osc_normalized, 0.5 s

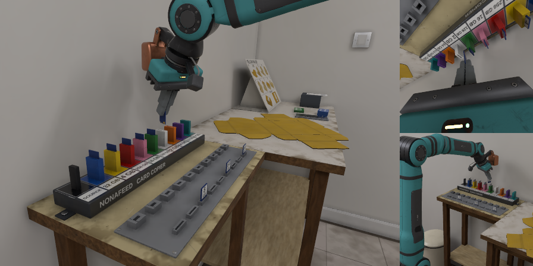R 743 -6 139, 45 -18 -87, 38 92 0, 1. Camera 415 482 258, 41 -87 -29, -90 -44 4

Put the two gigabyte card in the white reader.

[0.121, -0.151, -0.129, -0.001, 0.003, 0.485, 1.00]
